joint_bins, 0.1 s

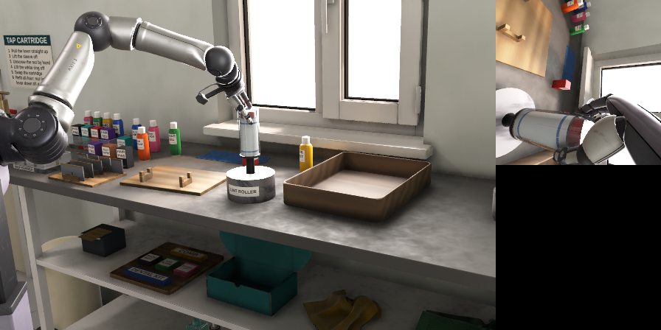R joints 142 18 -83 93 -92 61 47, 315 -621 212, 3 -48 -88, 100 7 0, 48, tips 12 7 105, 17 68 105, 3 68 105, -10 64 102. Torso joints 729. Base. Camera -1156 -516 509, 96 -7 -28, -8 -100 -4

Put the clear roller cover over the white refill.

128 128 128 128 128 128 128 166 128 127 128 128 129 128 128 129 128 128 129 128 128 128 128 128
